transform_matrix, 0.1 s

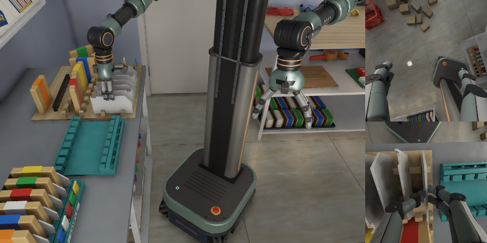R 297 -328 93, 9 6 -99, 78 61 11, 0, tips 0 -8 145, 12 8 146, -12 8 146. L 203 308 222, 16 16 -98, 21 -97 -12, 126, tips 0 75 145, 12 -74 147, -12 -74 147. Base. Camera 881 442 741, -62 -44 -65, -58 82 0
right matrix: -0.618 0.781 0.090 0.297 0.786 0.615 0.064 -0.328 -0.005 0.110 -0.994 0.093; gripper: 0.000; thumb: 0.000 -0.008 0.145; index: 0.012 0.008 0.146; middle: -0.012 0.008 0.146
left matrix: 0.964 0.213 0.157 0.203 0.188 -0.969 0.157 0.308 0.186 -0.122 -0.975 0.222; gripper: 0.126; thumb: 0.000 0.075 0.145; index: 0.012 -0.074 0.147; middle: -0.012 -0.074 0.147
base: 0.000 0.000 0.000

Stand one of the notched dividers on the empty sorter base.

right matrix: -0.618 0.781 0.090 0.297 0.786 0.615 0.064 -0.328 -0.005 0.110 -0.994 0.106; thumb: 0.000 0.005 0.138; index: 0.012 -0.001 0.143; middle: -0.012 0.000 0.142
left matrix: 0.964 0.213 0.157 0.203 0.188 -0.969 0.158 0.308 0.186 -0.123 -0.975 0.222
